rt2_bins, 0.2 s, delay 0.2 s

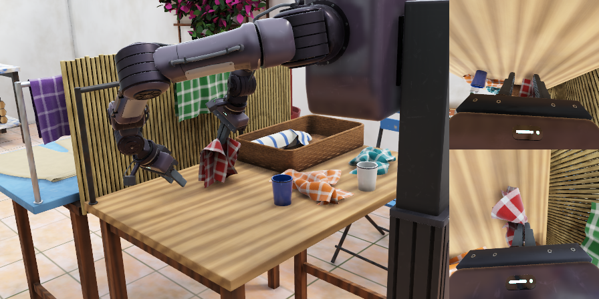R 552 -81 147, 48 -6 -87, 87 -12 49, 2. L 527 148 91, -4 -67 -74, 100 -5 -1, 39. Camera -448 1068 583, 62 -72 -29, -77 -64 -5

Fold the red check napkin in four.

0 134 121 145 128 132 128 255 128 128 128 128 128 128 164
